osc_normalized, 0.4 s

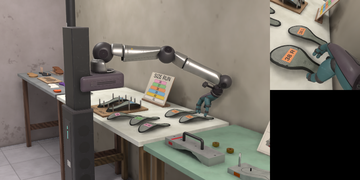R 569 -239 43, -24 5 -97, 16 99 1, 58, tips 15 10 125, 24 83 126, 6 83 126, -10 41 66, -21 39 59. Base. Camera -782 -1775 601, 50 84 -21, 86 -51 0

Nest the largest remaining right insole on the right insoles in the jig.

[0.001, 0.001, -0.090, 0.000, 0.000, 0.000, 0.00, 0.002, 0.036, 0.000, 0.000, -0.025, 0.000, 0.000, -0.038, 0.000, 0.000, 0.000, 0.000, 0.000, 0.000, 0.000, 0.000, 0.000, 0.000]
